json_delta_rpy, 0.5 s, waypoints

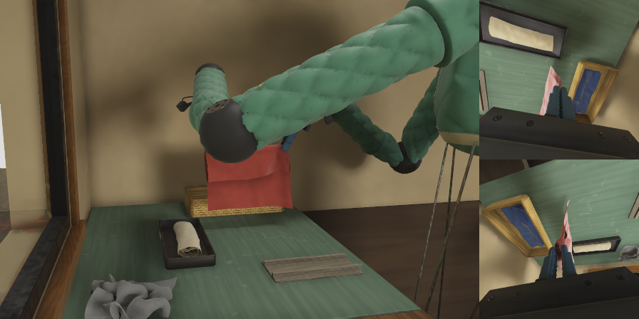R 604 -108 253, 40 17 -90, -59 80 -12, 11. L 790 38 252, 7 -10 -99, 61 -78 12, 2. Base. Camera 141 1219 467, 41 -89 -18, -91 -42 1

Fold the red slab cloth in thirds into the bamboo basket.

{"right": {"position": {"x": 37.1, "y": -47.5, "z": 22.3}, "rotation": {"roll": -0.4, "pitch": -2.9, "yaw": 0.2}, "grip": 0.08}, "left": {"position": {"x": 36.8, "y": -47.7, "z": 19.6}, "rotation": {"roll": 1.2, "pitch": 0.8, "yaw": -0.4}, "grip": 0.03}, "base": {"forward": 0.0, "left": -0.3, "turn_left": 0.0}}
